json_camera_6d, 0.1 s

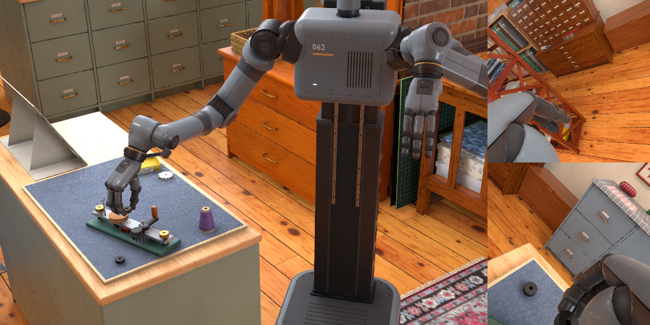R -323 125 1896, 4 89 46, -68 36 -64, 19, tips 17 29 124, 25 64 125, 6 64 124, -14 43 56. L 373 -50 1509, 4 89 45, 28 -44 85, 96, tips 17 13 122, 29 -106 123, 6 -107 125, -18 -107 121. Base. Camera 1094, -3 -89 -45
{"right": {"position": [-0.323, 0.125, 1.896], "rotation": [0.735, 0.287, -0.614, -0.677, 0.361, -0.641], "gripper": 0.019, "thumb": [0.017, 0.029, 0.124], "index": [0.025, 0.064, 0.125], "middle": [0.006, 0.064, 0.124], "ring": [-0.014, 0.043, 0.056]}, "left": {"position": [0.373, -0.050, 1.509], "rotation": [-0.959, -0.094, 0.267, 0.280, -0.444, 0.851], "gripper": 0.096, "thumb": [0.017, 0.013, 0.122], "index": [0.029, -0.106, 0.123], "middle": [0.006, -0.107, 0.125], "ring": [-0.018, -0.107, 0.121]}, "base": [0.000, 0.000, 0.000]}

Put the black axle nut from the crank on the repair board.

{"right": {"position": [-0.364, 0.147, 1.887], "rotation": [0.881, 0.187, -0.435, -0.472, 0.416, -0.777], "gripper": 0.004, "thumb": [0.018, 0.045, 0.119], "index": [0.024, 0.055, 0.122], "middle": [0.006, 0.057, 0.121], "ring": [-0.013, 0.043, 0.056]}, "left": {"position": [0.372, -0.050, 1.509], "rotation": [-0.959, -0.093, 0.267, 0.280, -0.445, 0.851], "gripper": 0.096, "thumb": [0.017, 0.013, 0.122], "index": [0.029, -0.106, 0.123], "middle": [0.006, -0.107, 0.125], "ring": [-0.018, -0.107, 0.121]}, "base": [0.000, 0.000, 0.000]}
